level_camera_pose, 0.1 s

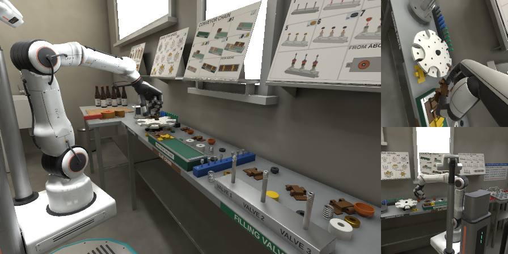R -202 235 1103, 29 92 -25, 44 11 89, 20, tips 24 38 155, 24 96 156, 9 64 89, -14 61 80, -31 59 72. Base. Camera 364, 0 25 97, 100 -1 0
R450559526529592475544511589020t500500500i500500500m500500500r500500500l500500500 B500500500

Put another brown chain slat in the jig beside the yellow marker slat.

R460561512524592468562511578006t501509497i501491497m500501500r499500500l501500500
